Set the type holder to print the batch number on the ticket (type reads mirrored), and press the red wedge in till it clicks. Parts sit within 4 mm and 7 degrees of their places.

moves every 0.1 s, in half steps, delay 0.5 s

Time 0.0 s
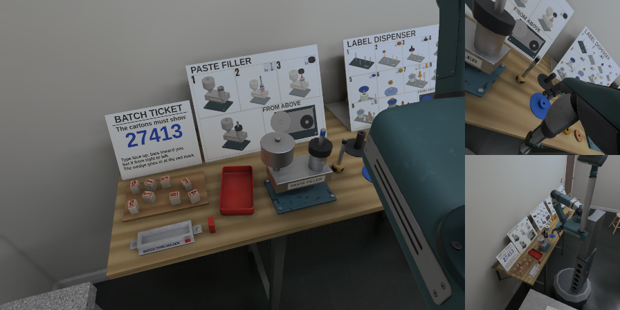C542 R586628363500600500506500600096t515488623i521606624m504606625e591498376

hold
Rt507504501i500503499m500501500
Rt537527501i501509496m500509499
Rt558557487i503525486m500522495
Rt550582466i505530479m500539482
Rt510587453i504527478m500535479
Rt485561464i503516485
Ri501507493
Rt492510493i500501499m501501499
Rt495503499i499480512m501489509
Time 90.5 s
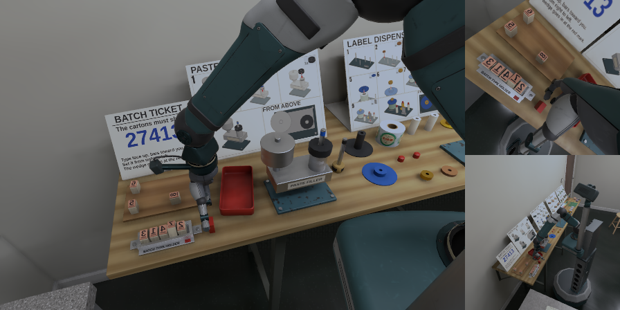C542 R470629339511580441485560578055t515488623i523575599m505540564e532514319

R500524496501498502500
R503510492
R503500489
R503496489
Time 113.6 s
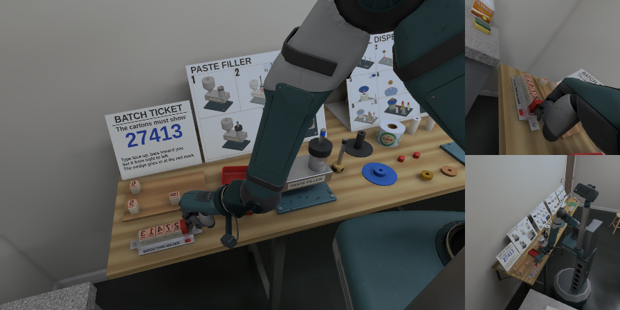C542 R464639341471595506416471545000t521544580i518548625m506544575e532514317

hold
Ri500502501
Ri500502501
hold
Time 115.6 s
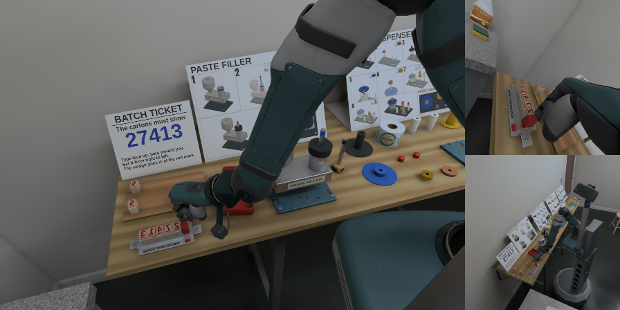C542 R461631340470595505415471544000t521544580i517546624m506544575e536509314

R500512500
R500516500i499501500
R500520500
R502522499
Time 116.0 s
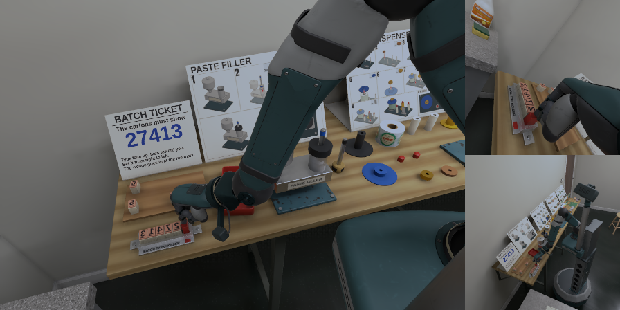C542 R461634341470595506415471544000t521544580i518547624m506544575e534511315

Ri499502501
hold
Ri499503501
Ri499502500
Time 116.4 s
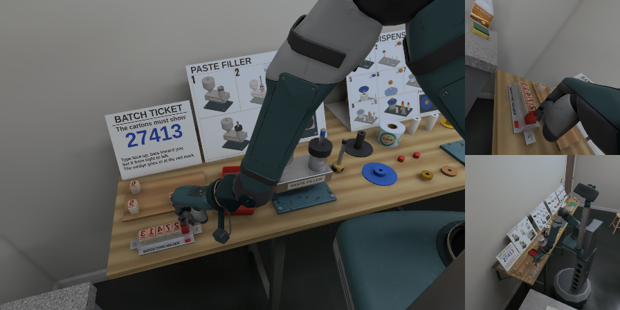C542 R460634341469595506415470544000t521544580i517547624m506544575e533512315

Ri500501500
hold
R503522501i499503501
R504524498i499503501
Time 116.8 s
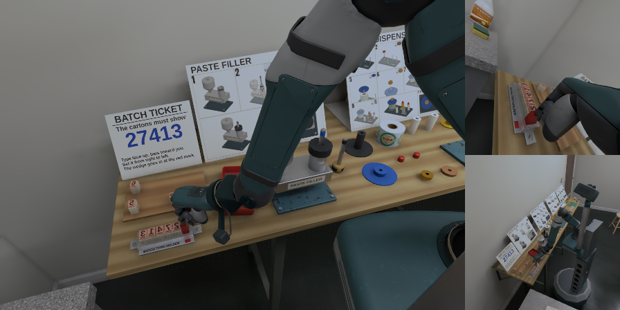C542 R461634340469595506416469544000t521544580i517548625m506544575e533512315

R504528498
R503532501
R503534501
hold
R501536502
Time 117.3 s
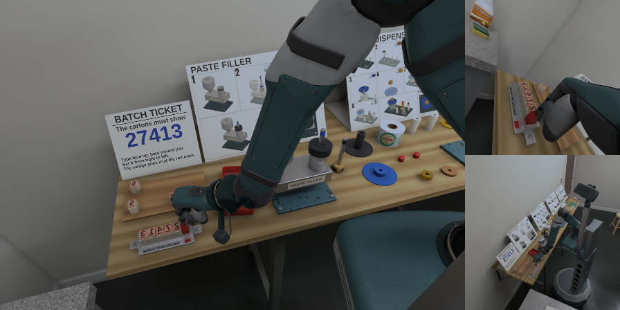C542 R461634341469595506416469544000t521544580i517548624m506544575e533512315

hold
hold
R503538501
R503540501
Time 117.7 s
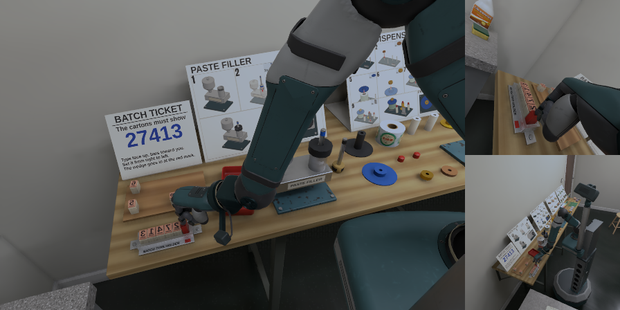C542 R461634340468594507416468544000t521544580i517548625m506544575e533512316

R503544501
R503546501
hold
hold
R501546502
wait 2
R503548501
R503550501
R501552502
R501554502i499502500
Ri499503500
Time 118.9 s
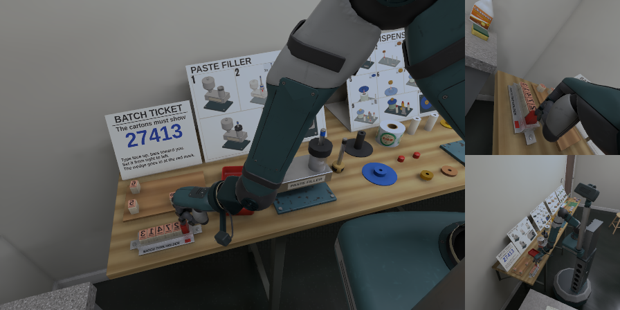C542 R461634340467594507416467544000t521544580i517548625m506544575e532513316

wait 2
Ri499505501
Ri499505501
Ri499506501
R503548501i499507501
R503528501
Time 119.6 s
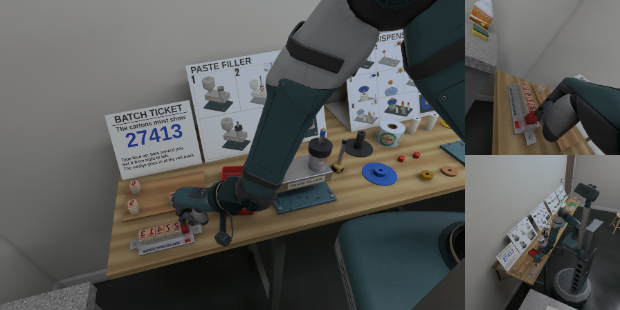C542 R461634340467594507416467544000t521544580i517547624m506544575e532513316

R501500502497500490500i499508502
R499460503496500488500
R503420501494500485500
R515400494489500474500i499500500
R522406491484500461500i500498499
R521430493485500463500i500498499
R515452494488500473500i500499500
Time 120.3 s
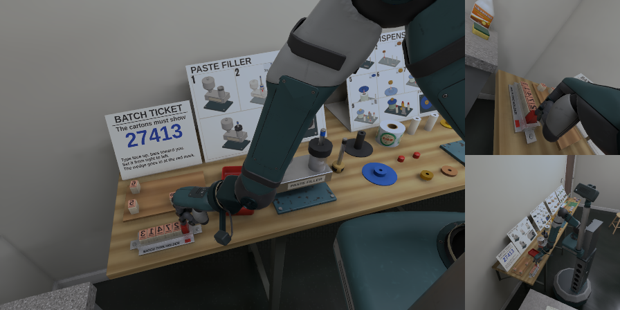C542 R461634340471595506415471544000t521544580i517550625m506544575e536510314

R510474497494500485500
hold
hold
R500502500
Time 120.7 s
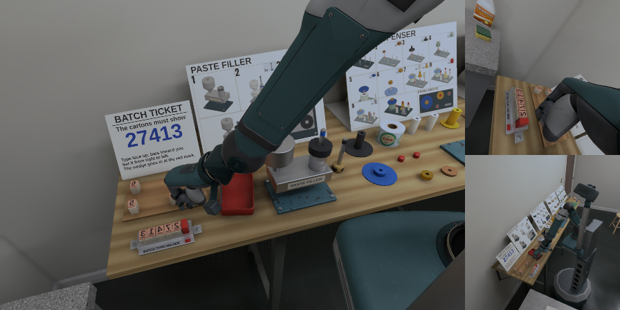C542 R465615339490599497411492546000t521544580i517548624m506544575e552499308

hold
hold
hold
R502502499
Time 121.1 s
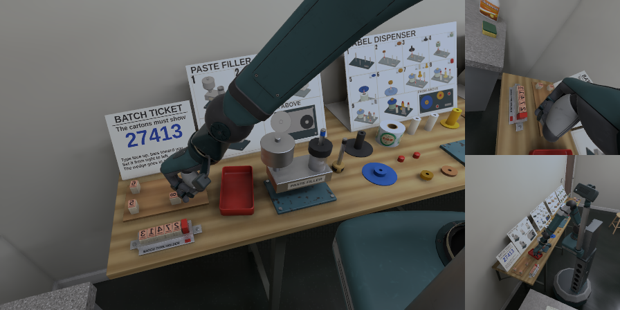C542 R467610338499600494411502546000t521544580i517548625m506544575e554497307

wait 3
Rt500501502i500503501
Rt499499518i499517504m500501511
Rt497481538i500537504m499514534
Rt495458540i502543500m498537546
Rt495448524i505539496m499557537
Ri504525495m500543516
Rt499481498m500526502
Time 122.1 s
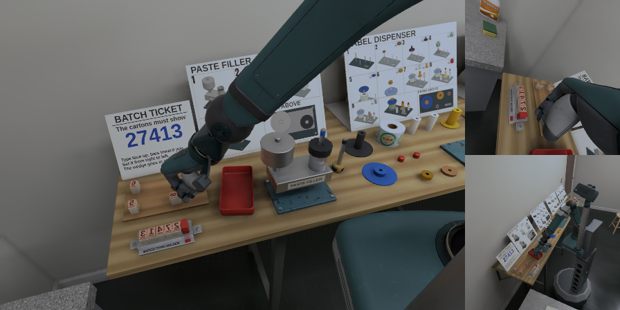C542 R467611338499600494411502546000t521545585i517553626m506543577e554497307

Rt500493498m500512499
hold
hold
hold
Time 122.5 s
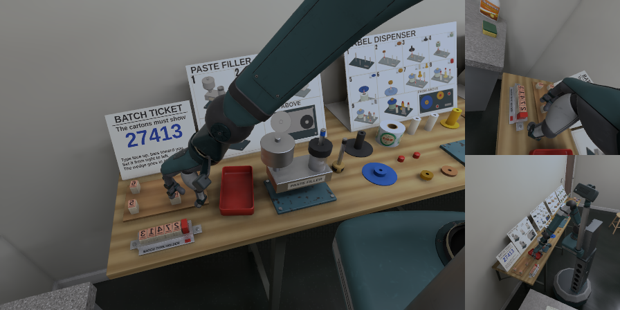C542 R467611338499600494411502546077t516500625i520596627m504588626e554497307

hold
hold
hold
hold
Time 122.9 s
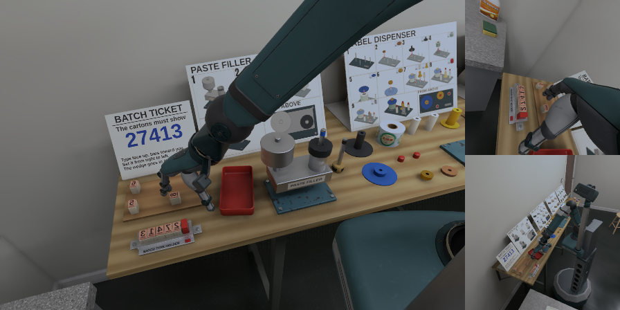C542 R467611338499600494411502546096t515488623i521605625m504606625e554497307

hold
hold
hold
hold
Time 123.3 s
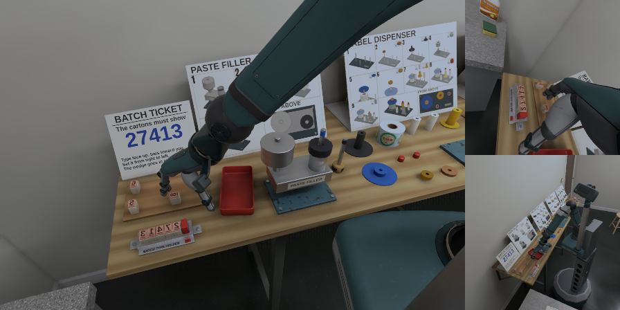C542 R467611338499600494411502546096t515488623i521605624m504606625e554497307

hold
hold
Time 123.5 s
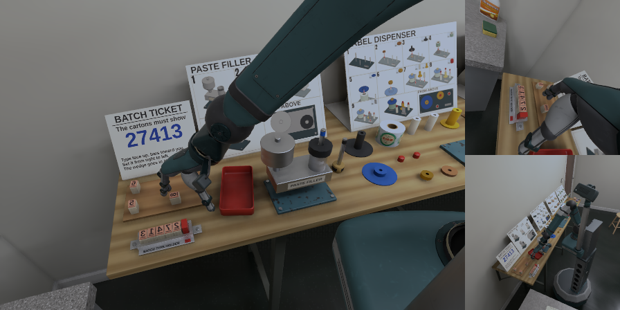C542 R467611338499600494411502546096t515488623i521605624m504606625e554497307

hold
hold
hold
hold
hold
hold
hold
hold
hold
hold
hold
hold
hold
hold
hold
hold
hold
R500500500
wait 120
done
